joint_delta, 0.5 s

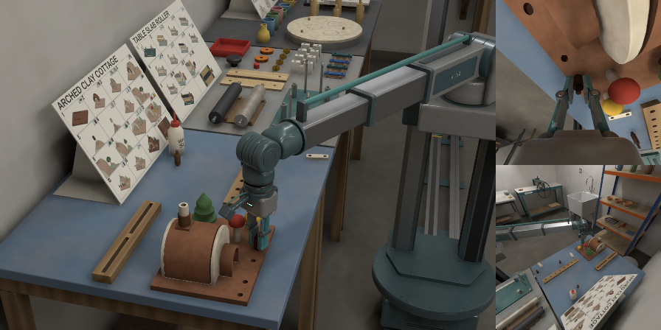R joints 30 92 214 214 0 -92 -2, 820 -441 37, 0 0 -100, -47 -88 0, 15. Torso joints 592. Base. Camera 1973 -141 942, -83 -23 -51, -27 96 0

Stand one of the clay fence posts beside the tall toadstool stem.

R500498500500499502500511
